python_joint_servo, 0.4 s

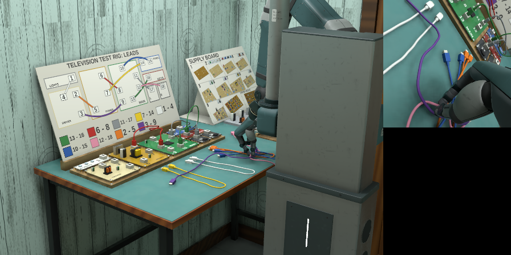R joints -73 47 127 -20 -25, 185 399 24, 20 -21 -96, -5 97 -23, 0, tips 16 39 125, 17 53 126, 7 44 69. Torso joints 695. Base. Camera -1336 -552 698, 74 59 -31, 62 -78 0
arm.servo_j([-1.268, 0.826, 2.208, -0.341, -0.431])
arm.gripper.move(0.000)
arm.move_thumb(0.016, 0.039, 0.125)
arm.move_index(0.017, 0.053, 0.126)
arm.move_middle(0.007, 0.044, 0.069)
torso.move(0.695)
base.move(0.000, 0.000, 0.000)

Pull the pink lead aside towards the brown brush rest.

arm.servo_j([-1.288, 0.729, 2.256, -0.313, -0.426])
arm.move_thumb(0.016, 0.055, 0.119)
arm.move_index(0.019, 0.038, 0.120)
arm.move_middle(0.007, 0.044, 0.064)
